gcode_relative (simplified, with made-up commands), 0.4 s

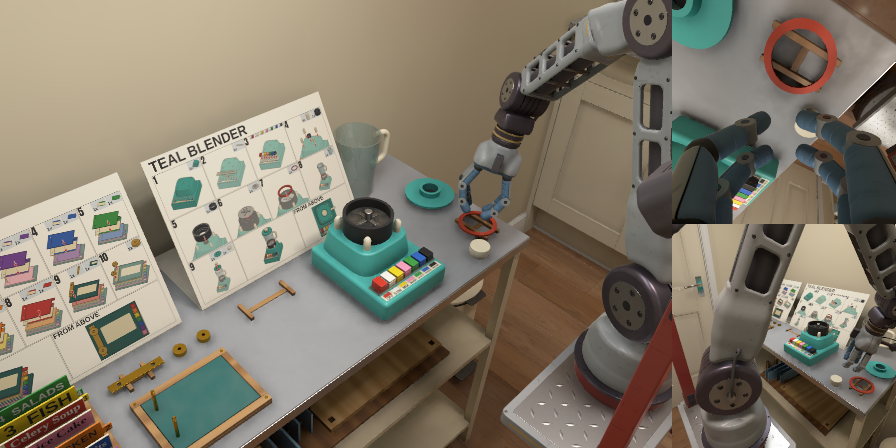R 715 -87 93, 4 30 -95, -87 -46 -18, 22, tips 18 -19 147, 18 19 147, -18 19 146, -18 -19 146. Base. Camera 139 881 924, 56 -54 -63, -68 -73 2

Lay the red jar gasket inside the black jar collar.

G91 G1 X-14.5 Y-30.5 Z-28.1 A2.6 B10.5 C-22.0 S22.5
